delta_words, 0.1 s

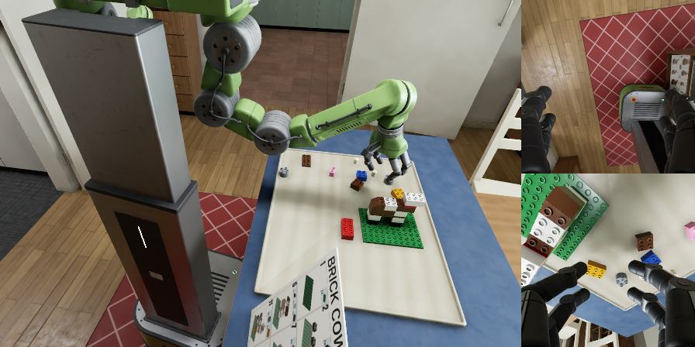R 364 580 705, 22 97 14, -56 0 83, 47, tips 18 -31 147, 18 32 147, -18 32 147, -18 -31 147. L -459 583 1316, 0 100 0, 95 0 -32, 126, tips 18 74 147, 18 -74 147, -18 -74 147, -18 74 147. Base. Camera 1580, 1 65 76, 100 -1 0

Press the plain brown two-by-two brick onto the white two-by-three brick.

R left 12 down 9 away 22 tipaway 2 ccw 10 tipright 2 close 1t500500500i500500500m500500500r500500500 L right 0 tipaway 0 B500500500
